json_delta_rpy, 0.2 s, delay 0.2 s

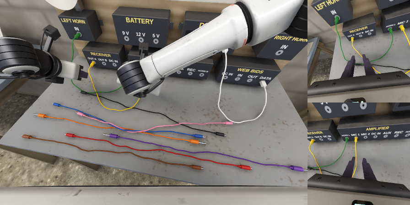R 516 39 98, 66 0 -75, -24 -95 -21, 29. L 544 300 133, 66 8 -74, -10 -97 -20, 29. Base. Head 0 54. Camera 143 0 479, 59 0 -80, 0 -100 0

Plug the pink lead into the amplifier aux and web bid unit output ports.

{"right": {"position": {"x": -12.6, "y": -36.0, "z": 9.3}, "rotation": {"roll": -0.9, "pitch": 1.2, "yaw": -7.9}}, "left": {"position": {"x": -11.1, "y": 1.4, "z": 1.9}, "rotation": {"roll": -1.0, "pitch": -0.6, "yaw": 7.4}}}
